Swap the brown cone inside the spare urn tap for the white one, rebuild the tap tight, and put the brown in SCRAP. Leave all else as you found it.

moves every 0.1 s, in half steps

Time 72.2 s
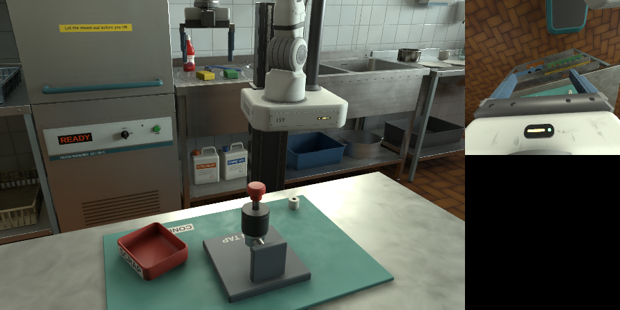C524 R480535484500600500599500516110e536439548

hold
B504500500
B513500500
B525500500
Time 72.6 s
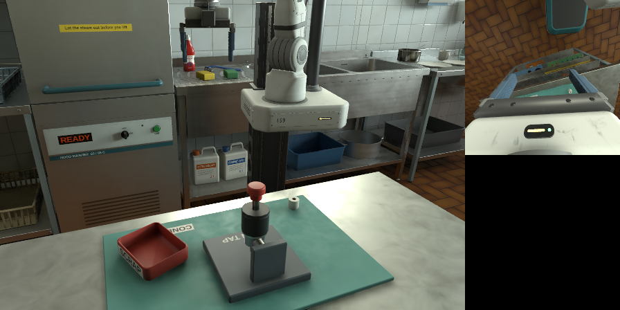C524 R480535480500600499599500516110e536439546

B534500500
B539500500
B538500500
B531500500
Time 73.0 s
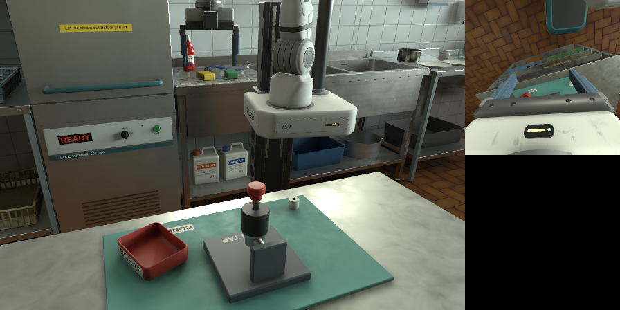C524 R483535464500600500599500516110e538439531

B521500500
hold
hold
hold
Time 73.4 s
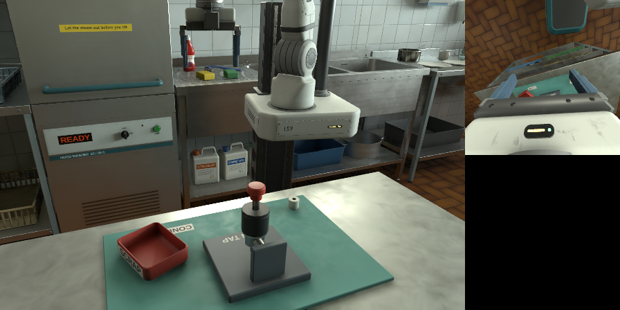C524 R483535461500600500599500516110e539439526

hold
hold
hold
R504500484500522500460
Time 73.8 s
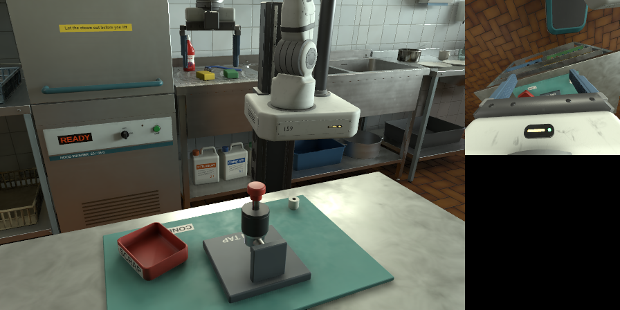C524 R483535461500600500599500516110e539439526

R511500464500548500460
R519502439502572499460
R523506424500586500500
R525508413500592500462
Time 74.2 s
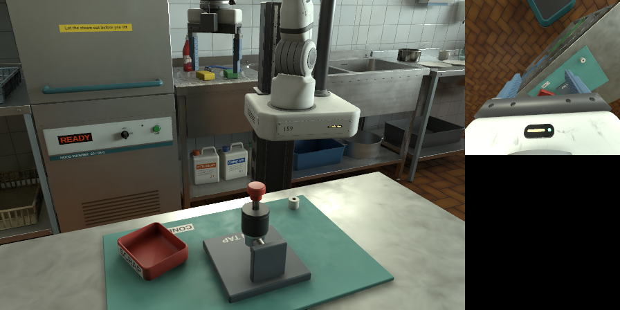C524 R487536447499600500592501461087e536440519

R526510410500594500500
R528512410500596500500
R528514410498596501500
R528514410498594501500
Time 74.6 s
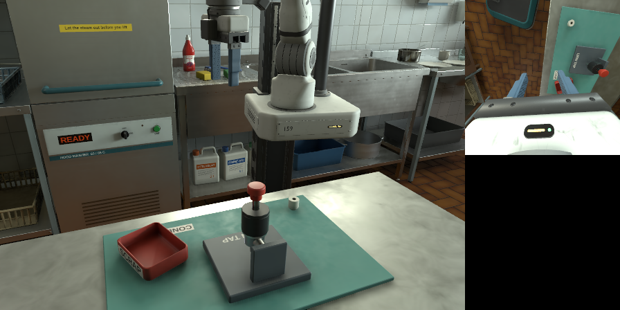C524 R493538428500600501547501412062e532443506

R526516410498594501500
R525520408498594501500
R526522410498596501500
R526522412500596500500
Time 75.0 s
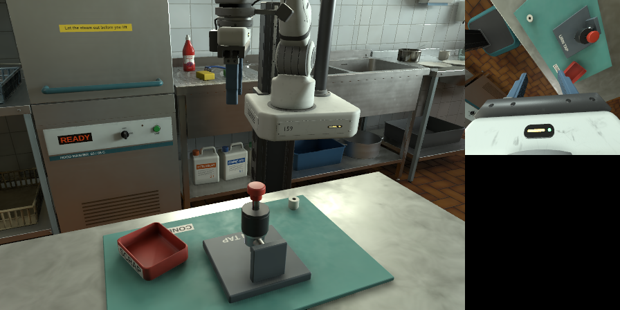C524 R499542409500600501480500402062e530449492

R526524412500594500500
R526526412498594501500
R525530413498594501500
R525532415498594501500
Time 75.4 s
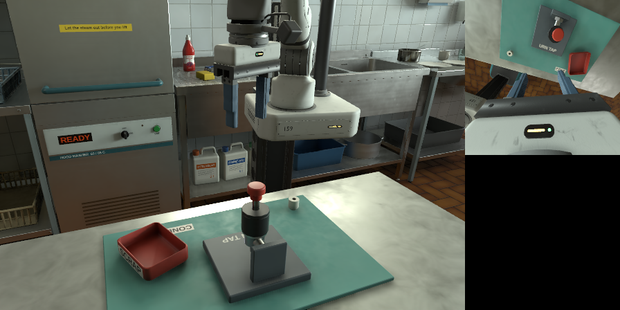C524 R504548391500600501423500437062e529458477

R524538417498592501500
R524542425498580501500
R520542435500564500500
R513536457500540500500
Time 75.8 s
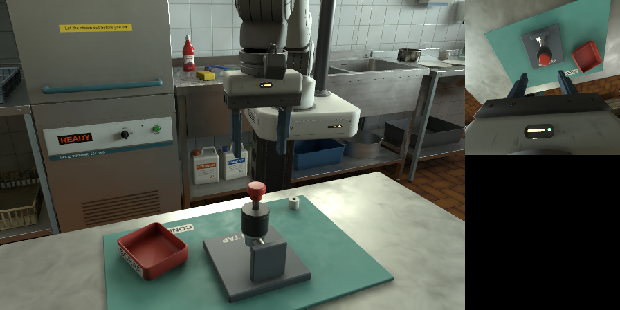C524 R508556377500600501402500481062e530470463

R505530478498520501500
R500514494498506501500
R500504500
hold
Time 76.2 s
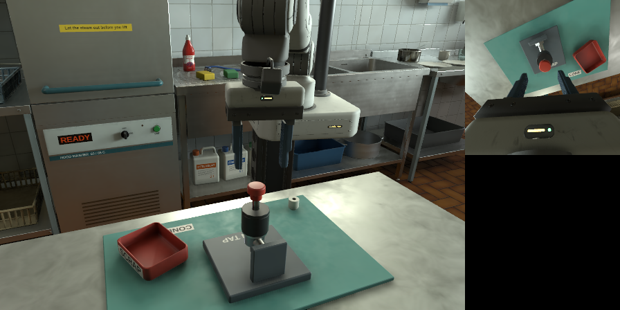C524 R509560374500600500401500489062e530473460

hold
hold
R497516495
R491538490
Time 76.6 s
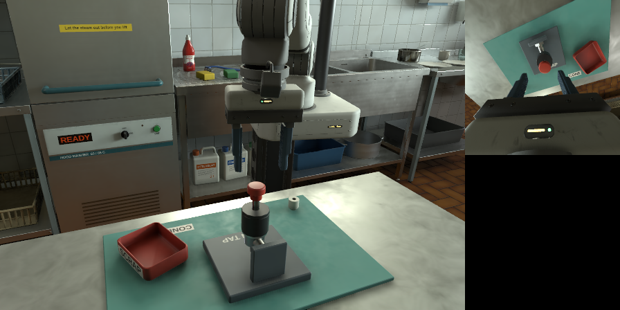C524 R508562374500600500401500489062e529474460

R491566490500498500500
R495582495
R498590499
R498586499
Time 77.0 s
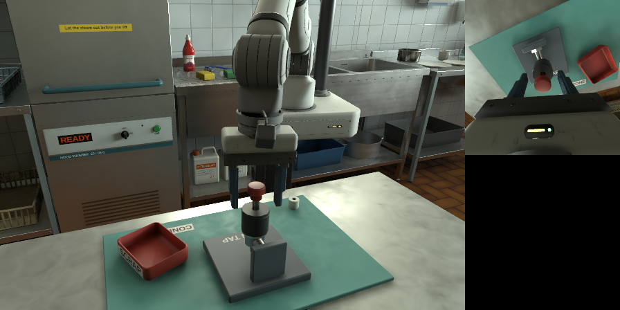C524 R507579372500600500401500488062e528481455

R498566501
R501542502
R501518502
R500504500500498500500
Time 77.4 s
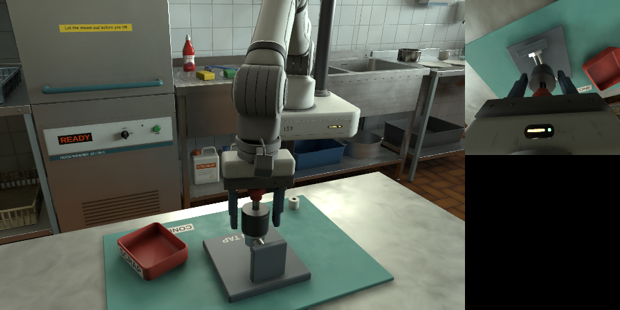C524 R507587372500600500401500488062e527485452

hold
R500498500500500500460
R500500500500500500460
R500500500500500500460
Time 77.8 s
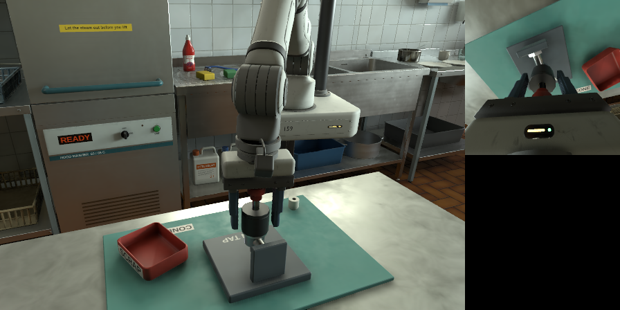C524 R507587372500600500401500488055e527485452

R500500500500500500460
R500498500500500500460
R500498500500500500490
R500498500500500500490
R500498500500500500490
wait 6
R500496500
hold
hold
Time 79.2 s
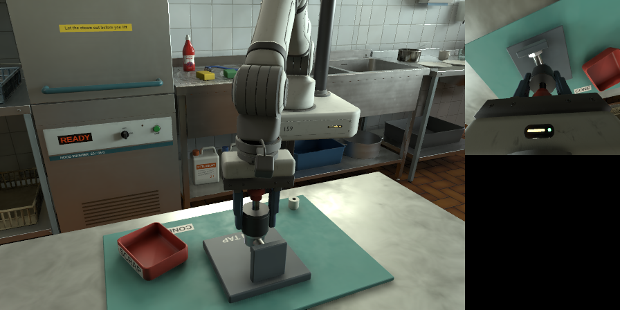C524 R507587372500600500401500488046e527485452

R500496500500454500500
R500496500500408500500
R500496500499386498500
R500496500499384498500
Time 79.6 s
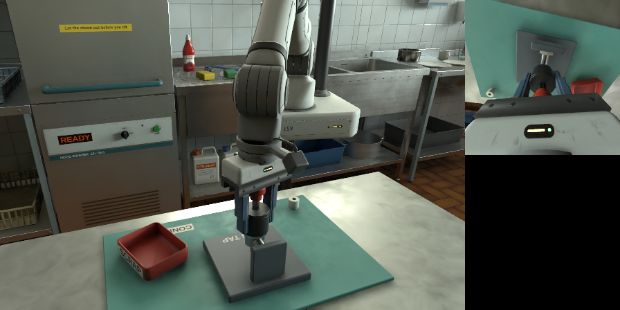C524 R507587372500600500427500432046e527485452

R498496501499386498500
R498496499499386498500
R498496499499386498500
R498496499499386498500
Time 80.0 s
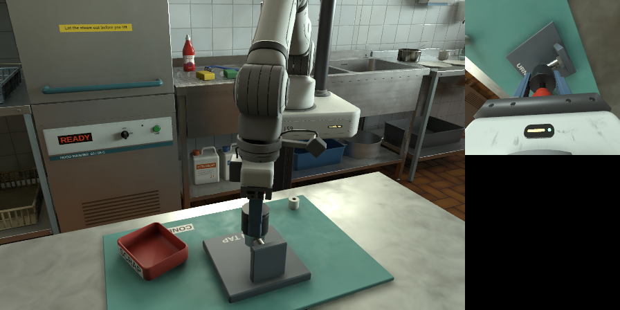C524 R507587372499600500500500400046e527485452

R498496499499386498500
R498496499501386498500
R498496499501386498500
R499496496501386498500
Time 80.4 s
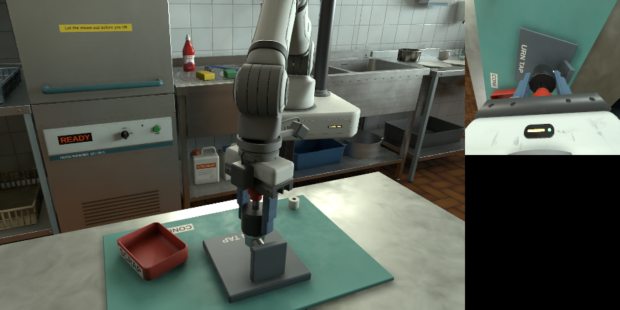C524 R507587373499600499574500432046e527484452

R499496496501386498500
R499496496501386498500
R499496496501386498500
R499494496501386498500
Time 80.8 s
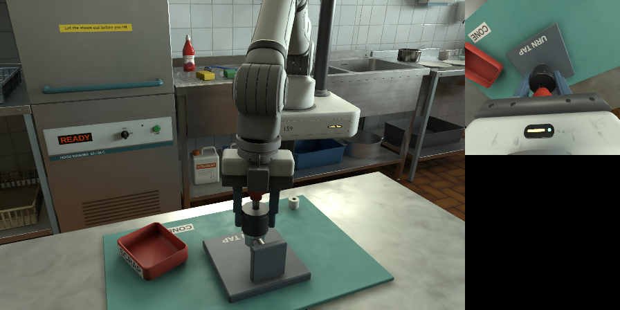C524 R507587373500600499600500498046e527484453

R501494496502386499500
R501494496502386499500
R501494498502386499500
R501492498502384499500
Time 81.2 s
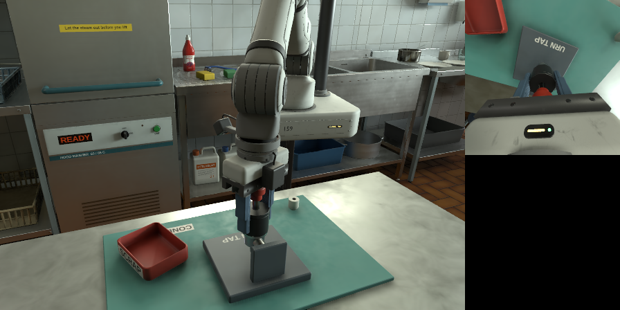C524 R507587373500600499561501579046e527484453

R501492498502384499500
R501492498502386499500
R501490498502386499500
R501490498502386499500
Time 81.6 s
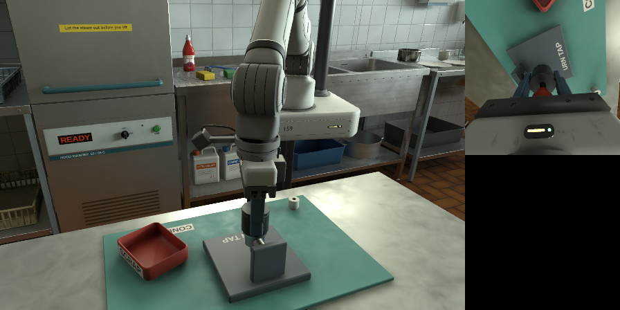C524 R507587372500600500483500599046e527484453

R502490499502386499500
R502490499500394500500
R502490499500432500500
hold
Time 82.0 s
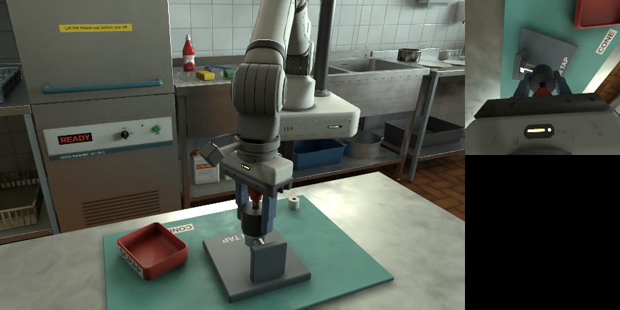C524 R507587372500600500430500571046e527485453

R502490499500496500500
hold
R502490499500500500510
R502490499500500500509
R501494502
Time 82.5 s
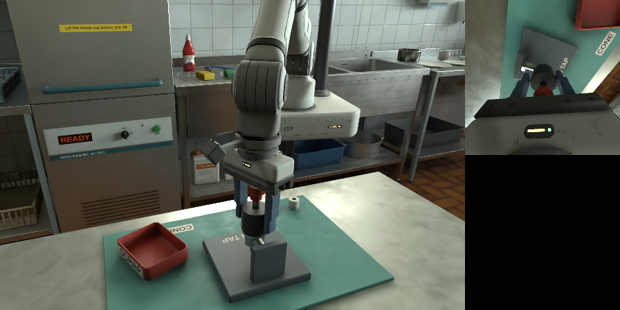C524 R507585372500600499429500571055e527484453

hold
R499504502502508499500
R501500502502546499500
R501500502500586500500
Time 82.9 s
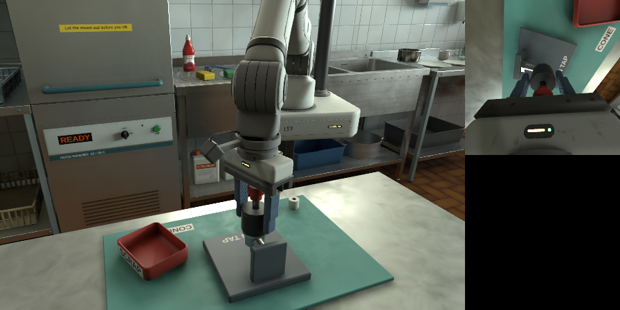C524 R507586372500600500439500579055e527485452

R500502500501606502500
R500502500501610502500
R500502500500610500500
R501500502500612500500
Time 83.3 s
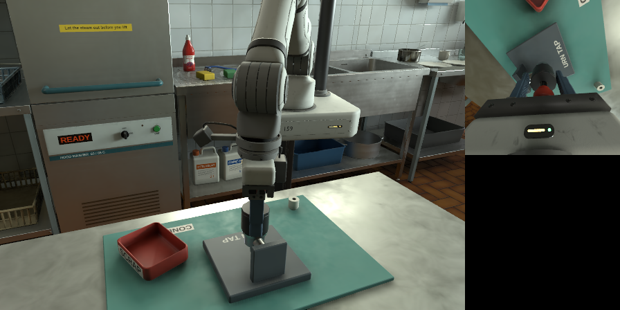C524 R507586372500600500512500599055e527485452

R499500502500612500500
R500500500500610500500
R500500500500610500500
R500500500500612500500
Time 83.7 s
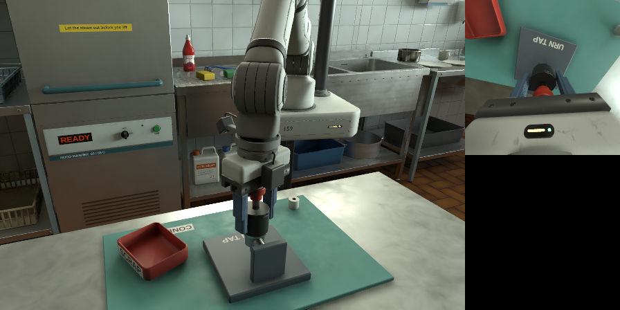C524 R507586372500600500580500560055e527484453

R500500500500612500500
R500500500500610500500
R500500500502610499500
R500500500502612499500
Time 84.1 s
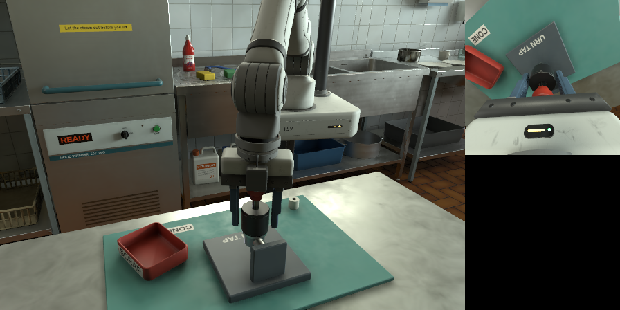C524 R507586372500600500599500484055e527485452

R500498500501612502500
R500498500501610502500
R501498502500610500500
R500500500500612500500
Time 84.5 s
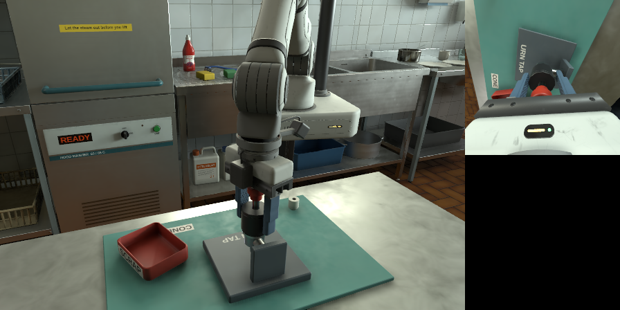C524 R507586372500600500557500417055e527485452

R498500501500612500500
R500500500500610500500
R501500502500610500500
R500498500500612500500
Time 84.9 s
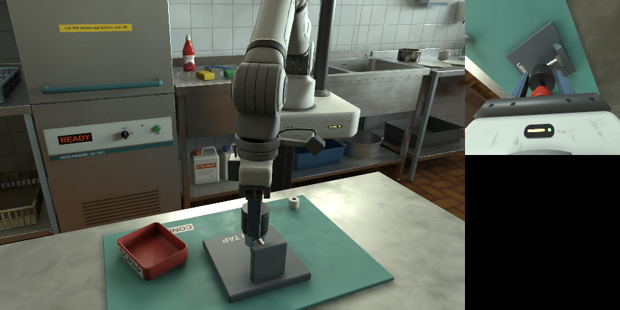C524 R507587372500600500480500402055e527485452

R500498500501612502500
R500500500501610502500
R500500500500610500500
R500500500500604500500
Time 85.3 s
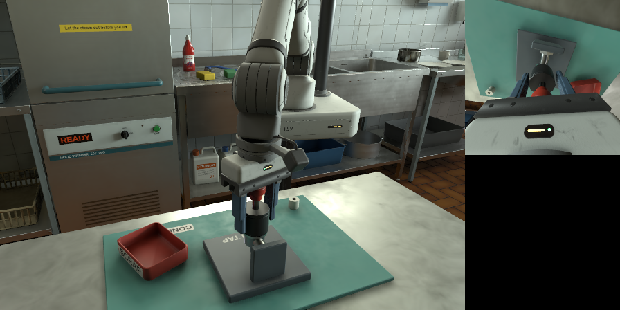C524 R507586372500600500415500447055e527485452

R500500500500566500500
R501500502500526500500
hold
R498498501500500500460
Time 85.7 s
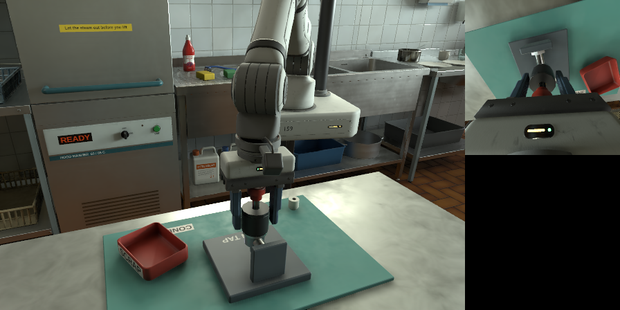C524 R507587372500600500403500475055e527485452

R500498500500498500460
R500500500500498500460
R500500500500500500460
R498500501500500500490
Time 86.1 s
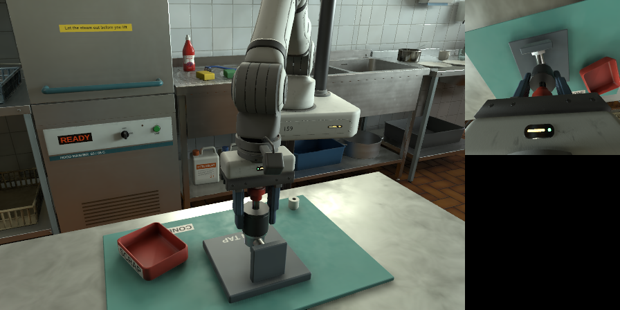C524 R507586372500600500403500474046e527485452

R498500501500500500490
R498500501500492500490
R498500501500456500500
R498500501500414500500
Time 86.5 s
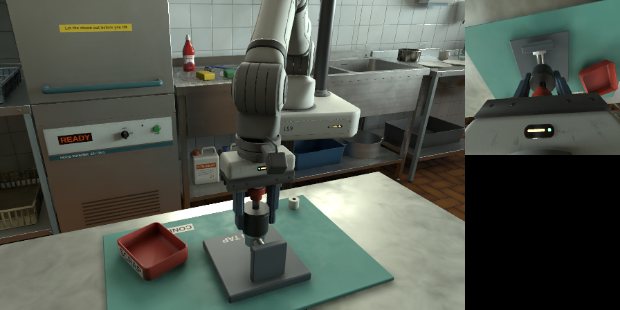C524 R507586372500600500407500462046e527485452

R498500501500392500500
R498500501500388500500
R498500501499388498500
R498500499499388498500
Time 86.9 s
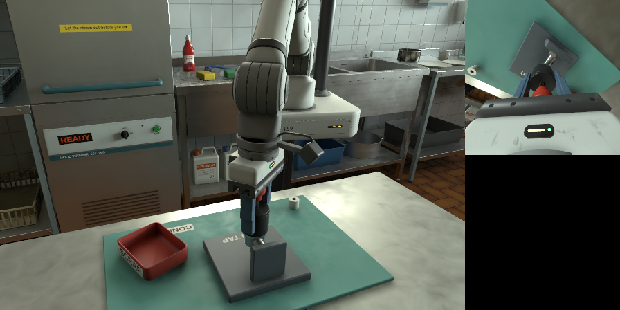C524 R507586372500600500461500408046e527485452

R498500499499388498500
R498500499499388498500
R498500499499388498500
R498500499499386498500
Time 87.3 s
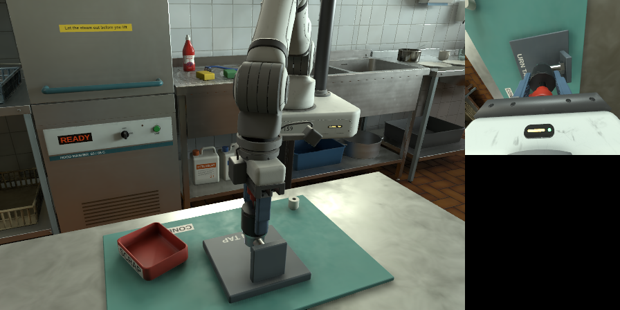C524 R507586373499600500539500408046e527484452

R499500498499386498500
R499500498499388498500
R499500498501388498500
R499500498501388498500
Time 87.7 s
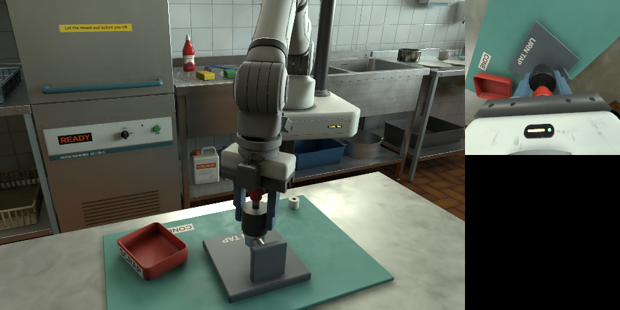C524 R507586373499600500593501464046e527484453

R499498498501388498500
R499498498501386498500
R499498498501386498500
R499496498501388498500
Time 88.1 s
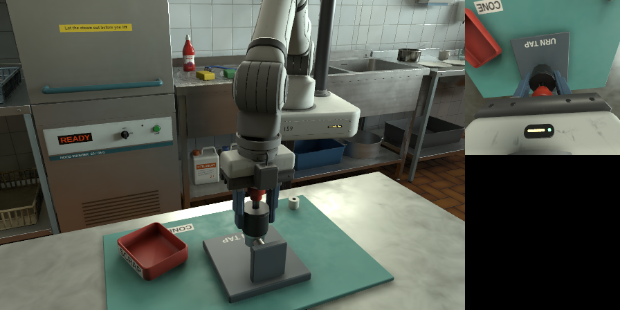C524 R507586373499600499594501534046e527484453

R499496498502388499500
R501496498502388499500
R501494498502388499500
R501494498502388499500
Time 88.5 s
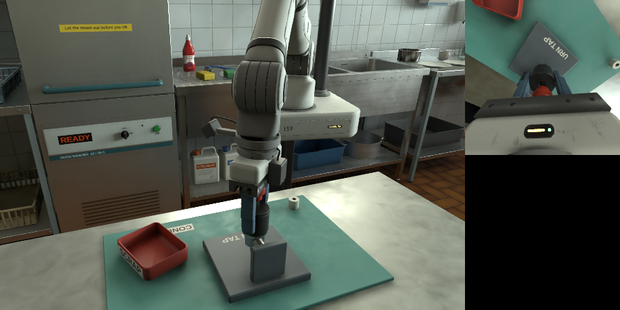C524 R507586372500600499541501591046e527484453

R502494499502386499500
R502494499502386499500
R502494499502388499500
R500494500502396499500
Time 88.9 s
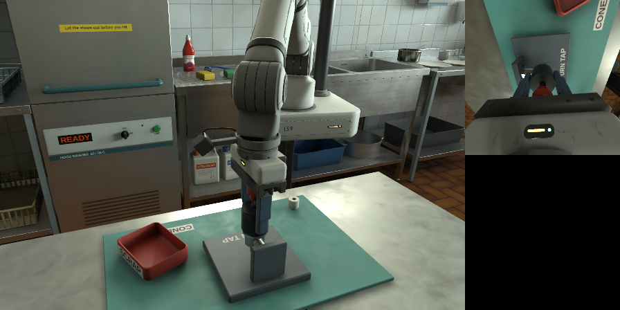C524 R507586372500600499453501588046e527484453

R500494500502434499500
R500494500502474499500
hold
hold
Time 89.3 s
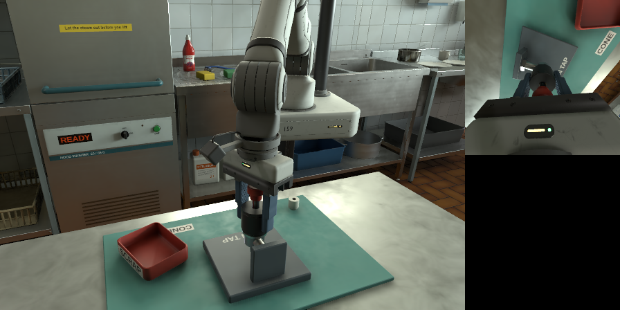C524 R507586372500600500429500571046e527484453

R500494500500500500510
R500494500500500500509
hold
hold
R501500502502508499500
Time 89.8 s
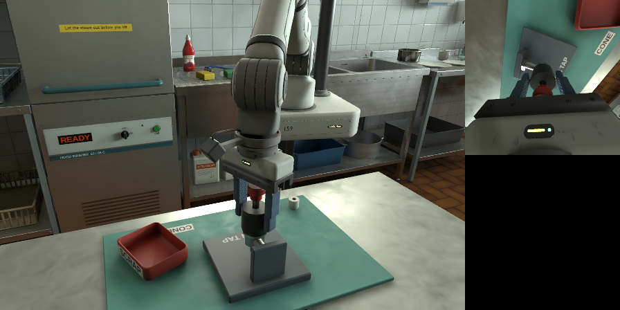C524 R507585372500600499429501570055e527484453

R501502502502548499500
R501502502501590502500
R501502502501610502500
R500502500500614500500
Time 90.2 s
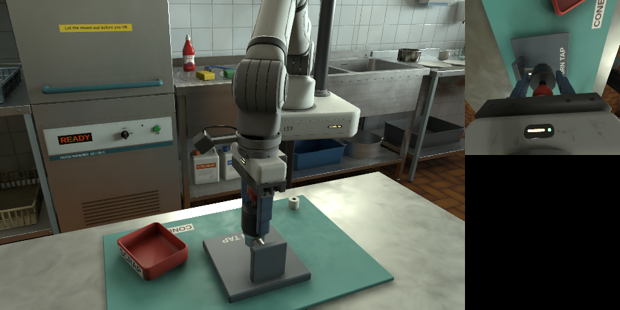C524 R507585372500600500465500594055e527484453

R500502500500616500500
R500502500500616500500
R500500500500616500500
R500500500500616500500
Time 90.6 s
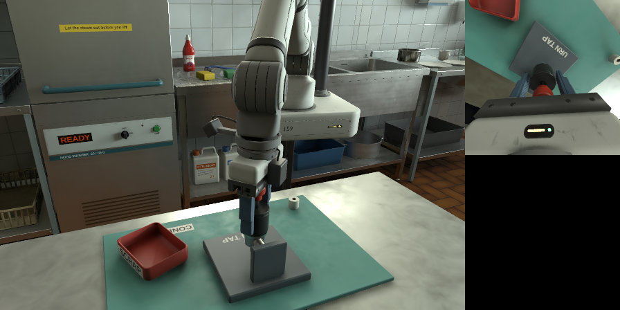C524 R507586372500600500555500584055e527484453

R498500501500616500500
R500500500500614500500
R500500500502614499500
R500500500502616499500
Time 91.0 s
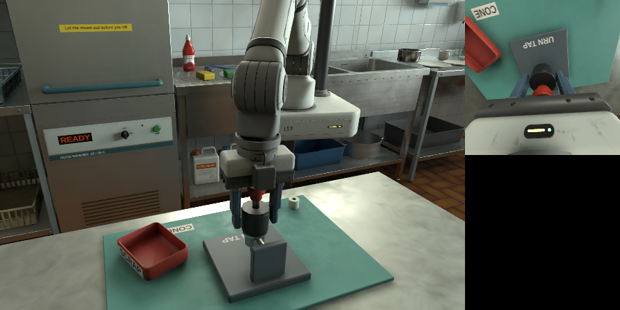C524 R507586372500600500599500515055e527485452

R500500500501616502500
R501498502501616502500
R501498502500616500500
R500500500500616500500
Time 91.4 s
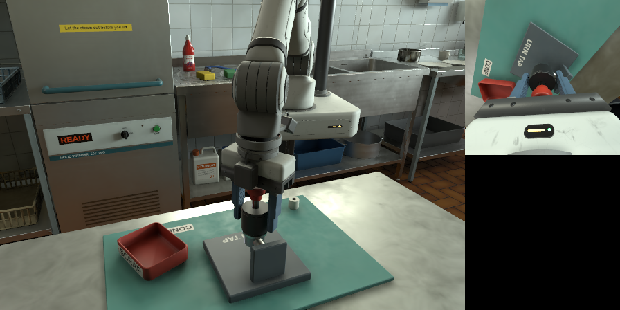C524 R507586372500600500577500436055e527484453

R500500500500616500500
R500498500500614500500
R500498500500614500500
R498500501500608500500
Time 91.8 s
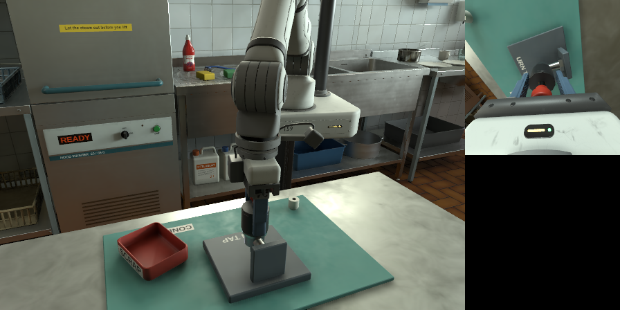C524 R507586372500600500505500400055e527485452

R501500502500570500500
hold
R500498500500504500500
R500500500500500500460
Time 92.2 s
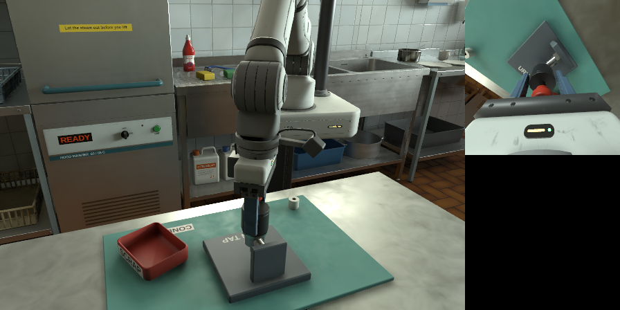C524 R507586372500600500474500403055e527484453

R500500500500500500460
R500500500500500500460
R500498500500500500460
R499500498500500500460
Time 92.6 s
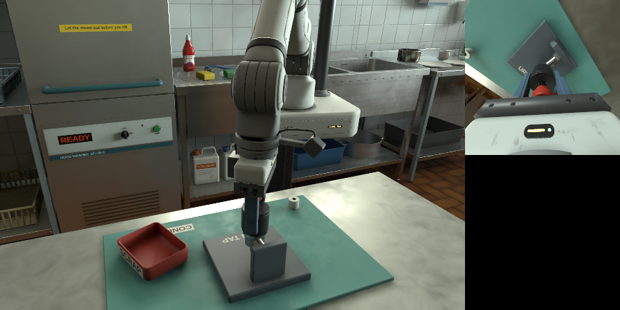C524 R507586372500600500474500403046e527485452

R499500498500500500490
R499500498500492500490
R499500498500454500490
R499500498500410500500
